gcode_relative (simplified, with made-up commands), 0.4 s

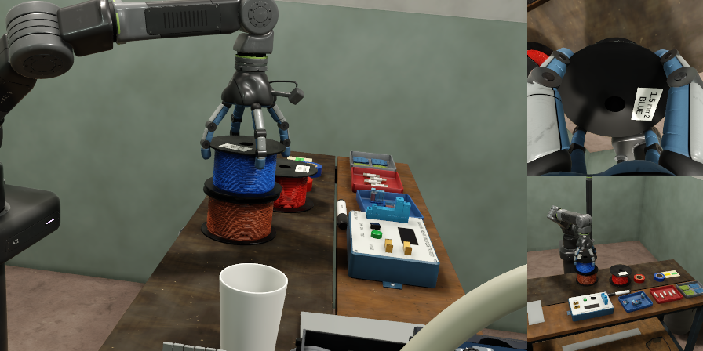R 584 51 166, 2 1 -100, -85 -52 -2, 139, tips 0 -80 148, 75 -2 148, 0 76 148, -77 -1 148. Camera 831 -1053 441, -18 95 -27, 97 21 9

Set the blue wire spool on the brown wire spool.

G91 G1 X-1.4 Y2.7 Z-6.3 A0.0 B0.0 C0.0 S124.5
M100 (ring) 0.0 -1.5 -1.0
